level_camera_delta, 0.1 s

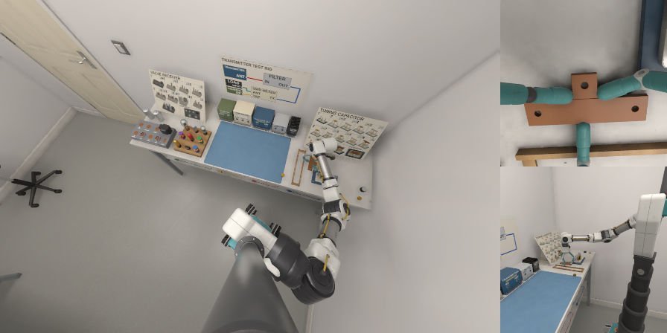R 440 1129 456, 0 100 0, -76 0 -64, 32, tips 0 -19 164, 20 10 165, -23 13 165. Base. Camera 1104, 0 93 36, 100 0 0

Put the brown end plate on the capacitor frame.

R500485499499500500484t500505498i491497497m512494496 B500500500
